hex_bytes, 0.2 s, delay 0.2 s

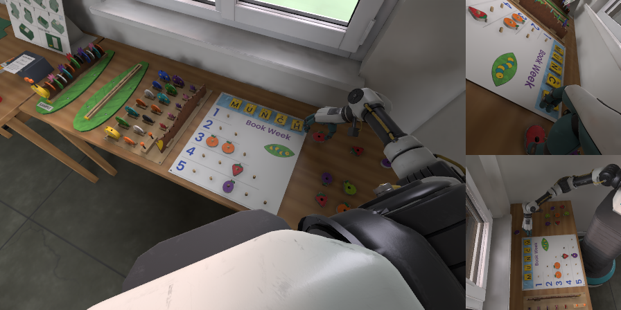R 326 689 485, 0 100 -1, -84 0 54, 61, tips 15 9 124, 24 84 125, 6 85 125, -10 40 66, -22 39 60. Base. Camera 1497, 0 87 49, 100 0 0

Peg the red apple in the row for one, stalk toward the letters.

7F37F480B8008008005CF800800800800800800800800800800800800800800800800800800
